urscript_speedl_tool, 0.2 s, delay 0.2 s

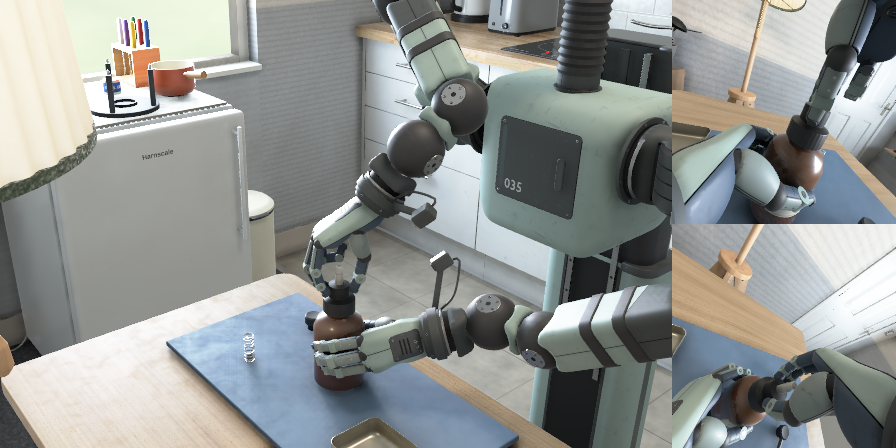R 4 466 860, 2 100 0, -100 2 -7, 22, tips 13 22 104, 20 57 105, 5 55 105, -9 34 55. L 4 544 859, -70 34 63, 67 0 75, 60, tips 13 -4 105, 18 -77 105, 3 -77 105, -10 -76 102. Base. Camera 1417, 0 40 91, 100 0 0

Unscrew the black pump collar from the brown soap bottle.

speedl(in_tool([-0.003, -0.002, -0.001, -0.01, 0.01, -2.07]), a=5) # right
rq_move(240) # right
set_thumb([0.001, 0.010, -0.003]) # right
set_index([-0.003, -0.013, -0.006]) # right
set_middle([0.000, -0.011, -0.004]) # right
set_ring([0.000, 0.000, 0.000]) # right
speedl(in_tool([0.002, 0.001, 0.004, 0.00, 0.00, 0.00]), a=5) # left
rq_move(111) # left
set_thumb([0.000, 0.000, 0.000]) # left
set_index([0.000, 0.000, 0.000]) # left
set_middle([0.000, 0.000, 0.000]) # left
set_ring([0.000, 0.000, 0.000]) # left
set_base([0.000, 0.000, 0.00])
